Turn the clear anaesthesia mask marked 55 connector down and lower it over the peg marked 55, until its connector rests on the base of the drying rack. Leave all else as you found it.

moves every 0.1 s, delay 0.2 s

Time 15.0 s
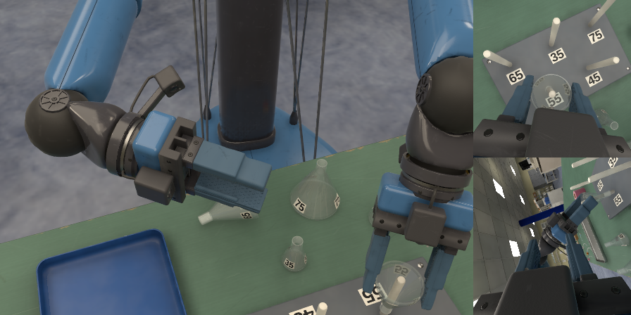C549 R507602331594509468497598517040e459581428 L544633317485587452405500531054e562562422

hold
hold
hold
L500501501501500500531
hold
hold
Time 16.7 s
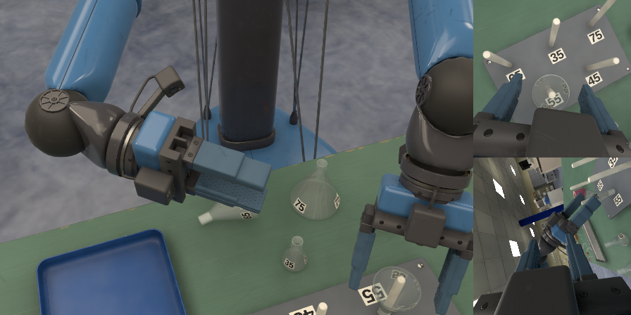C549 R507602331594509468497598517040e459581428 L544631317485587453405500531085e562561422

L503457509
L502467507
L501480504
L501491502
hold
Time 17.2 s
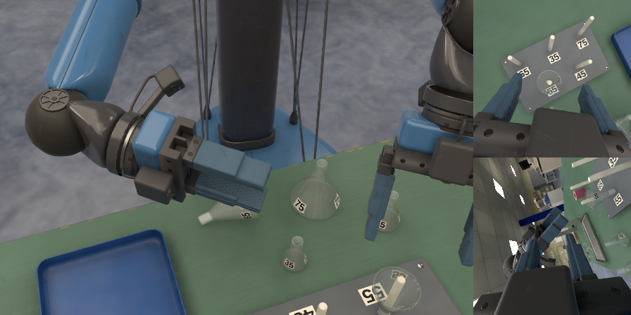C549 R507601331594509468497598517040e459581428 L545610320485587452405500531085e563567427

hold
hold
hold
hold
hold
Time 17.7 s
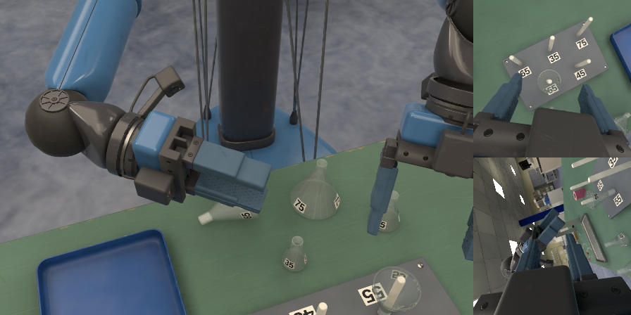C549 R507602331594509468497598517040e459581428 L546609320485587453405500531085e563567427

hold
hold
hold
hold
hold
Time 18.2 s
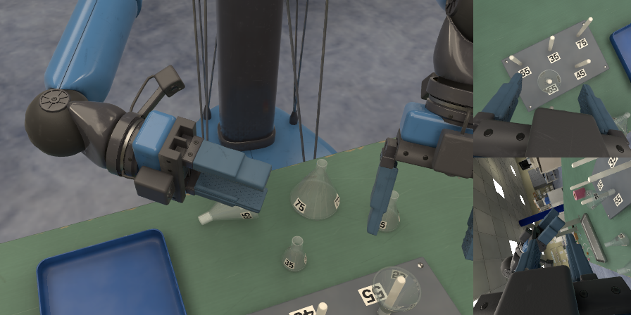C549 R507602331594509468497598517040e459581428 L546609320485587453405500531085e563567427

done
